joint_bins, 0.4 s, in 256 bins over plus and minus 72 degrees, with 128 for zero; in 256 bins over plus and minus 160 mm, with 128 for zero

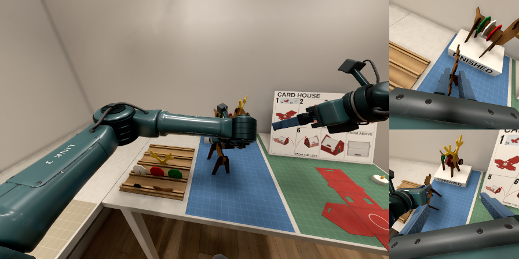R joints 79 64 -49 121 -99 74 25, 489 -210 251, 66 39 -64, 51 -86 0, 110. L joints 95 6 -93 91 -135 97 99, 558 -11 125, 73 23 -64, 28 -96 -1, 19. Torso joints 274. Base. Camera 118 15 425, 84 14 -52, 16 -99 0

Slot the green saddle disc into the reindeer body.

127 125 125 134 120 129 139 234 129 147 131 155 128 119 117 43 130 128 128 128
